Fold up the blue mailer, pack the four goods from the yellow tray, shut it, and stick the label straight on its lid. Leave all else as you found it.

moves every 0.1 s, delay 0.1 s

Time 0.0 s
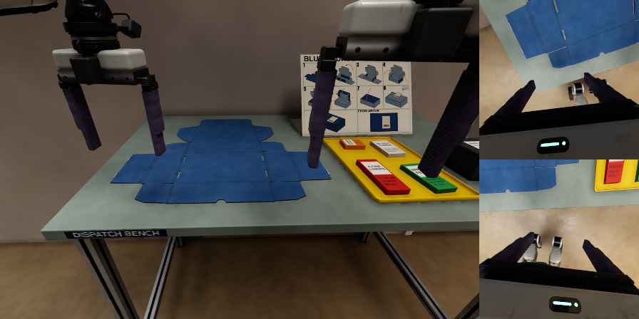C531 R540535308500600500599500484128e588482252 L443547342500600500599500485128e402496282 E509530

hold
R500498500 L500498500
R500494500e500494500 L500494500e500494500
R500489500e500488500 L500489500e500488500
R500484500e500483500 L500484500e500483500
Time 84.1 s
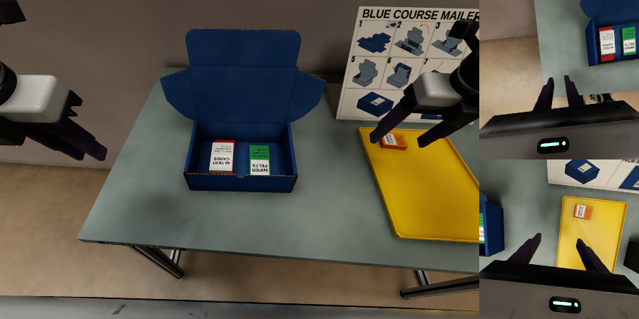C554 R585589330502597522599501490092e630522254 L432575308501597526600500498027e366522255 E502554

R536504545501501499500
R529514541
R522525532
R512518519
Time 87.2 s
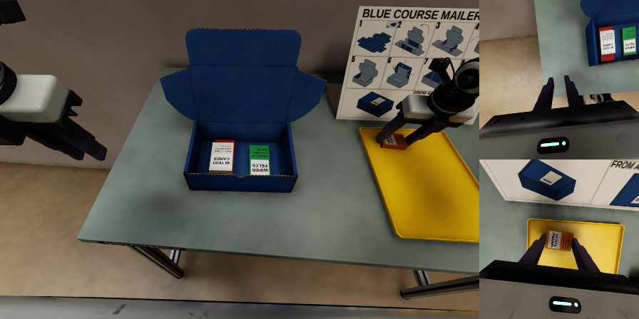C555 R608617354503597525599500487066e623530267 L432575308501597526600500498027e367522255 E502554

R500500500500500500490
R500500500500500500490
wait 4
R500477499
R497454497500499500500
R487449490501498500500e507480487
R476460480500498500500
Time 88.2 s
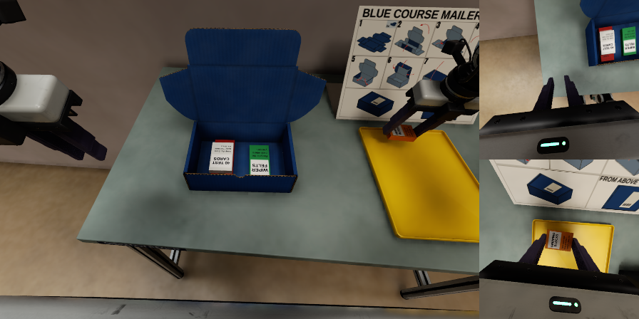C555 R607605352503597526599500488066e624527265 L432575308500597526600500498027e366522255 E502554

R467476472500498500500
R460488469
R453493474499498500500
R448495481
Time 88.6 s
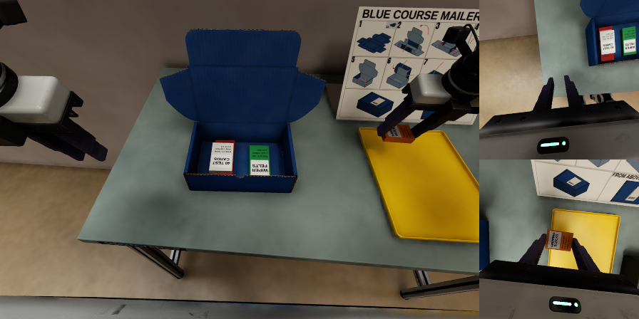C555 R591596340503596526600500490066e628523258 L432575308500597526600500498027e366522255 E502554

R446495488500498501500
R445495492500498501500e484490524
R445495494
R445494496500498500500
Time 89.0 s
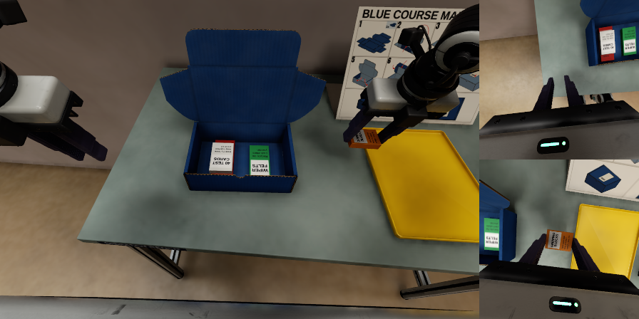C555 R567594335502597526600500493066e623520266 L432575308500597526600500498027e366522255 E502554

R445494498
R445495498500498501500
R445495499500498501500e465491529
R446494500500498500500
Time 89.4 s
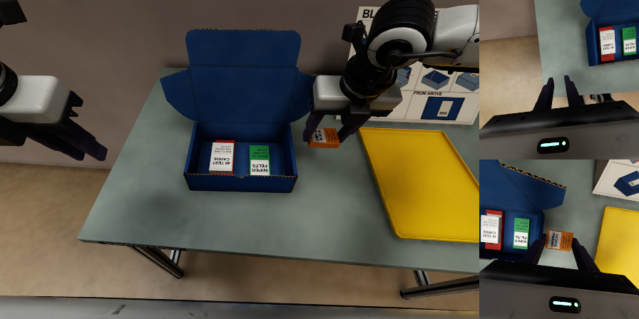C555 R543592334501597526600500495066e610517280 L432575308500597526600500498027e367522255 E502554

R446494501500498500500
R446496501
R450502501
R457508501
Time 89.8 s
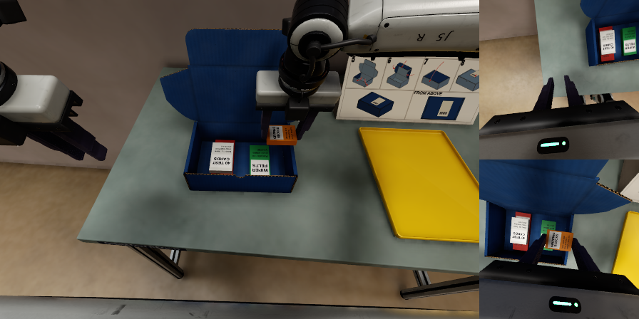C555 R519590334501597525600499497066e591514292 L432575308500597526600500498027e367522255 E502554

R475506501
hold
R501499500
hold
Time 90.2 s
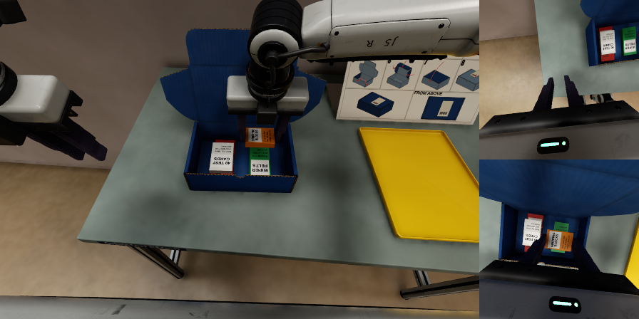C555 R510592334501597526600500497066e580515297 L432575308500597526600500498027e367522255 E502554

hold
hold
hold
R501498500
hold
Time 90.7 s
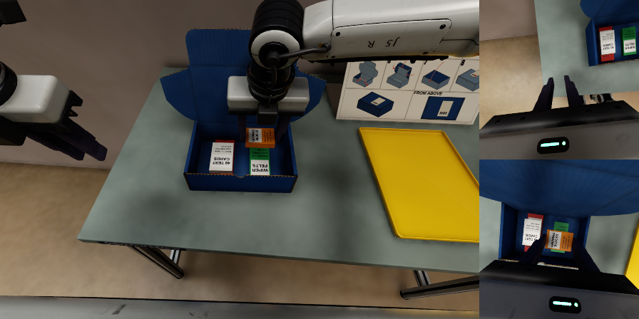C555 R510592334501597526600500497066e580515296 L432575308501597526600500498027e367522255 E502554

hold
hold
R500517500
R500534500
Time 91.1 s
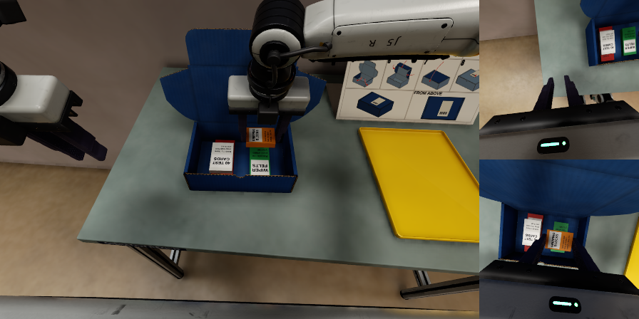C555 R510593335501597526600500497066e581515296 L432575308501597526600500498027e367522255 E502554

R501540500e498517503
R500537500
R500528499
R500519499500499500516
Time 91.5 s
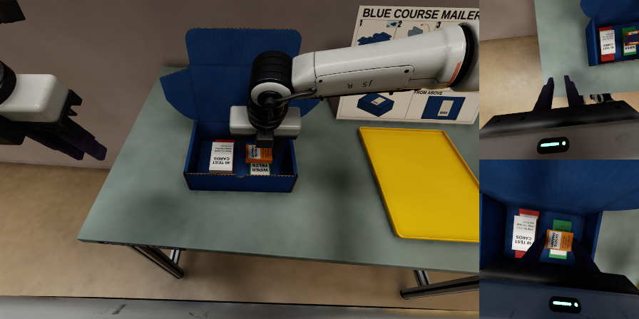C555 R510610334501597525600500497066e579523298 L432575308501597526600500498027e367522255 E502554

R500509500
hold
hold
hold
hold
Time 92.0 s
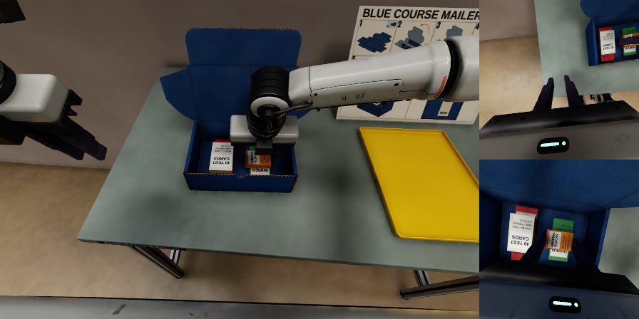C555 R510614334501597525600500498066e579525298 L432575308501597526600500498027e367522255 E502554

hold
hold
hold
hold
R500475500500500500460 L509493516498516502512
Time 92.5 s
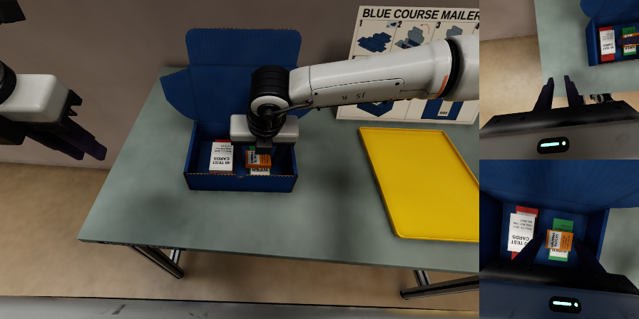C555 R510613334501597526600500498082e579525298 L432575308501597526600500498027e367522255 E502554

R500449500500502500460 L518485531496533504500
R501440500499509501460 L521483536495538505500
R500441500498516502500 L520483536495539505500
R500440500497520503475 L520483536496539505500e529487536
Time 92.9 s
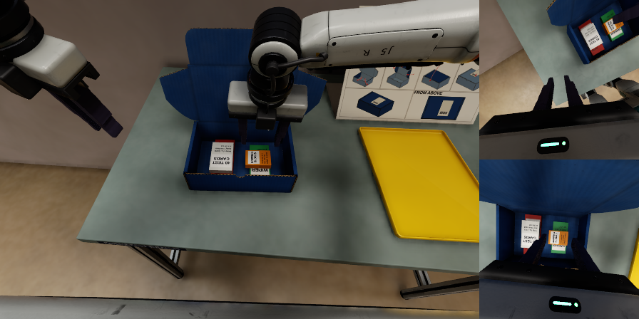C555 R510592335502597525599501489054e580516297 L439569321505598518588504453031e373520267 E502554

R500441499497522503500 L521483536496538505500e533486535
R500441500497522503500 L521483536497538505500e538488535
R500441500496522503500 L520484536497539505500e542489533
R500441500497522503500 L520484537497539505500e547488531
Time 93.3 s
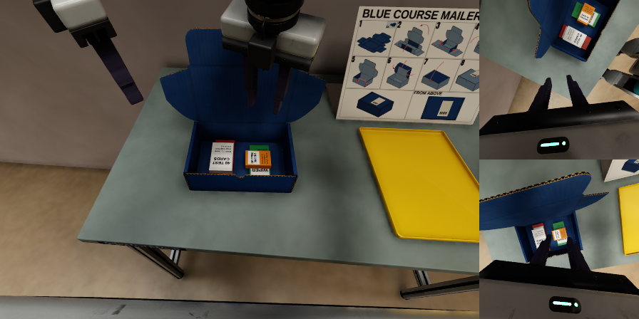C555 R510565335504598520590505456040e578504294 L448561337506600506546503411039e388515283 E502554

R499441500497522502500 L520486536497536505500
R500441500497522502500 L519496534498526504500
R501442501497522503500e480472488 L516507530500515503500
R508444505497522503500e480468483 L509508518
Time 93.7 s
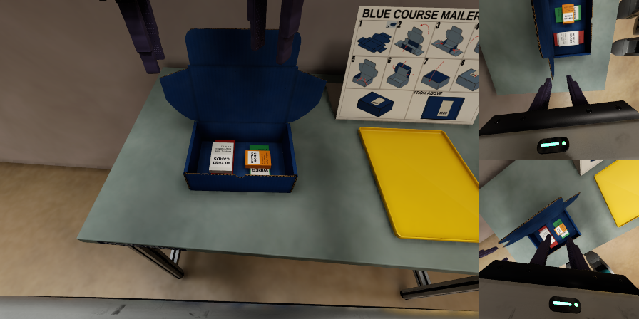C555 R510539334506599513570505428040e570493291 L457558352501600499501499400039e409511296 E502554

R516448510498521502500e480470482 L502503507
R529461519498521503500e486484489
R541478527498522503500e493498499 L499500500501500500500
R548497532498522503500
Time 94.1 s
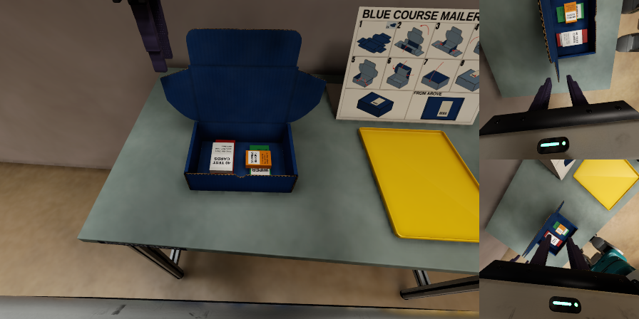C554 R520519341504600506542504409040e563481284 L459559355500600500498500400039e415511298 E502554

R547513530497522502500
R538531524497522502500
R525546517498521502500
R513556509499515501500
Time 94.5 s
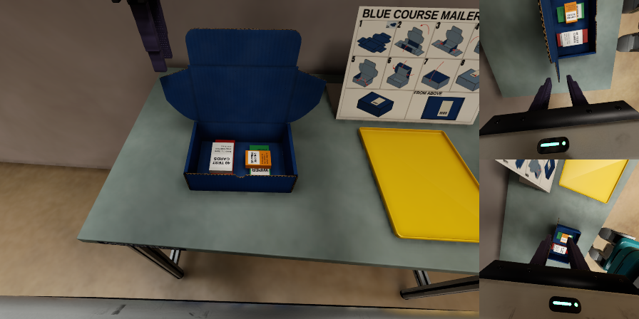C555 R538527352501600501509501400040e565487288 L459559355500600500498500400039e415511298 E502554

R505559503500507500500
R501559500500503500500 L500500500
R499555500e520518502
R499534500
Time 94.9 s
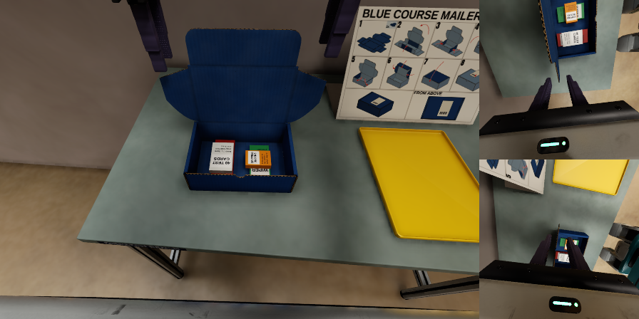C555 R540553353501600500497500400040e579497291 L459559355500600500498500400039e415511298 E502554

hold
hold
R500499500
R500502500 L500502500
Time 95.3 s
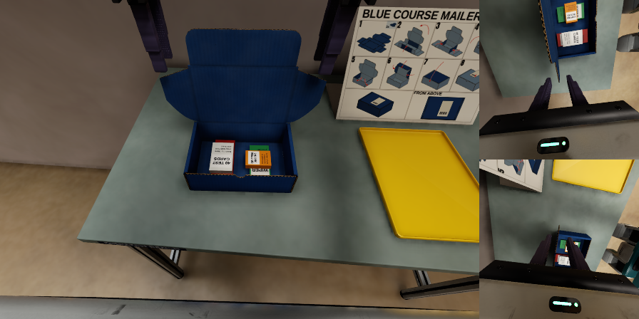C554 R540559353500600500497500400040e581499291 L459559355500600500498500400039e415511298 E502554

R500511500 L500510500
R500520499501500500500 L499520499
R500524499 L499524499501500500500
R499523499501500500460 L500523499501500500460
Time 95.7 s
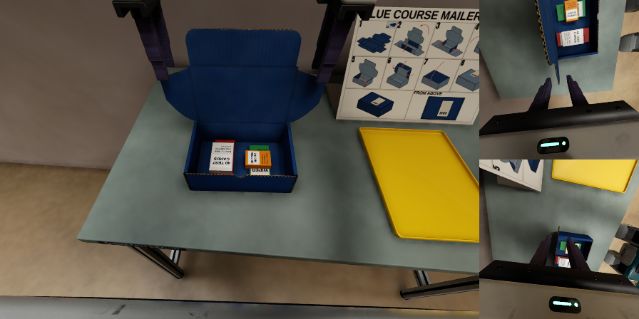C555 R540565353500600501497501400040e583501291 L459565355500600500498500400039e413514298 E502554

R500514499 L500514499
R500505500 L500505500
hold
R500500499500502500500 L500500499500498500500
